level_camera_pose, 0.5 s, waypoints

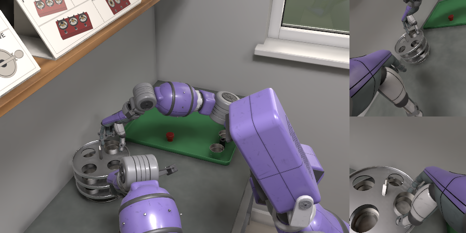R -220 805 1002, -11 97 -24, -90 0 43, 39, tips 15 9 125, 15 82 125, 7 45 63, -10 43 56. L -121 725 671, 0 100 0, 54 0 -84, 65, tips 15 8 124, 15 -100 126, 6 -44 74, -10 -40 66. Base. Camera 952, 0 57 82, 100 0 0
R445701501489597476410500543039t500500500i500500500m500500500r500500500 L470681418500600500554500416065t500500500i500500500m500500500r500500500 B500500500

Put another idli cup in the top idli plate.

R448693501489597476410500543043t500498500i500505500m500498511r500498509 L470681418500600501555500416064i500498500
